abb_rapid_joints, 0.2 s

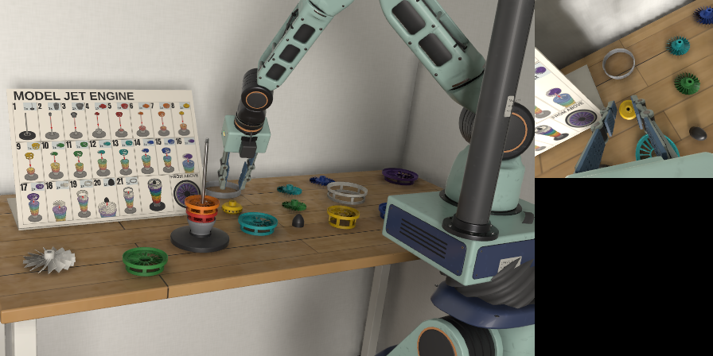R joints -63 41 -29 109 -23 17 77, 522 274 841, 49 -11 -86, -22 -98 0, 34. Torso joints 313. Base. Camera -768 911 1300, 83 -47 -30, -46 -88 10
MoveAbsJ [-63.4,40.6,-28.6,109.3,-22.9,17.3,77.4], vmax, fine, tool0;
g_MoveTo 34.2;
Set_torso [312.9];
Set_base [0.0,0.0,0.0];

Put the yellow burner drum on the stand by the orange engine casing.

MoveAbsJ [-63.4,40.7,-28.6,109.3,-22.9,17.1,77.5], vmax, fine, tool0;
Set_base [-0.1,0.2,0.0];
